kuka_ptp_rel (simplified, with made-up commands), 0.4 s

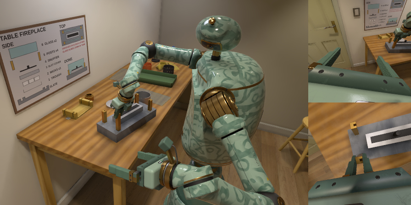R joints 105 5 -106 95 -134 102 90, 479 -5 145, 32 -18 -93, -51 -86 0, 18. L joints -34 38 73 130 -88 74 -74, 327 451 301, 87 -42 -26, -49 -82 -29, 110. Torso joints 340. Base. Camera 231 901 761, 7 -86 -50, -99 -11 6

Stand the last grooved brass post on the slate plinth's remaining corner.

R: PTP_REL {A1 -1.19, A2 -0.24, A3 -0.58, A4 -0.45, A5 -0.81, A6 -0.75, A7 0.58}
R: GRIP(9.4)
